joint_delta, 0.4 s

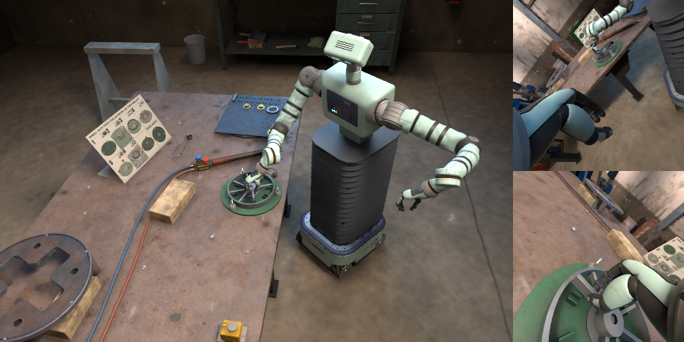R joints 47 11 -32 84 32 -110 107, 586 -78 71, 8 10 -99, 87 -49 2, 3, tips 13 31 104, 16 47 105, 4 47 104. L joints -33 74 51 102 145 -99 -26, 299 519 242, 0 0 -100, -64 77 0, 19, tips 13 -24 104, 18 -56 106, 3 -55 105. Torso joints 230. Base. Camera 1301 1000 1361, -42 -61 -67, -79 62 -7

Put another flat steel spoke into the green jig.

R511509475481514490513497t501512496i501491497m500496498 L500500501500501500500501t500501500i500500500m500500500 B500500500
